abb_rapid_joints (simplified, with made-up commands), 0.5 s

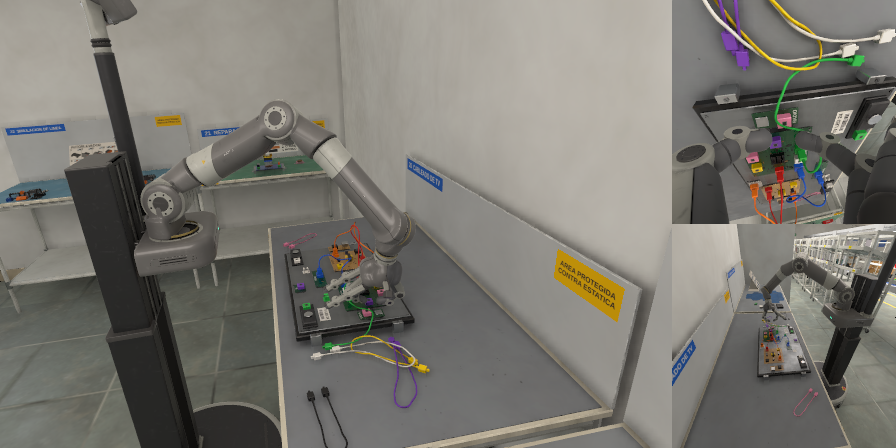R joints 11 56 -25 84 15 79 115, 578 -207 100, -13 34 -93, -97 13 19, 26, tips 0 -26 157, 30 125 156, 0 23 160, -30 125 157. Torso joints 882. Base. Camera 302 -1188 739, 18 92 -36, 98 -21 -6
MoveAbsJ [11.5,56.2,-25.5,83.8,15.1,79.0,114.8], v10, fine, tool0;
g_MoveTo 25.7;
Set_thumb [0.0,-25.7,157.4];
Set_index [30.3,125.4,156.4];
Set_middle [0.0,23.3,159.8];
Set_ring [-30.3,125.0,156.5];
Set_torso [881.9];
Set_base [0.0,0.0,0.0];

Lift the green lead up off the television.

MoveAbsJ [11.9,58.1,-25.2,83.7,17.3,76.7,115.2], v40, fine, tool0;
g_MoveTo 25.6;
Set_thumb [0.0,-25.6,157.4];
Set_index [30.3,125.9,156.0];
Set_ring [-30.3,125.4,156.4];
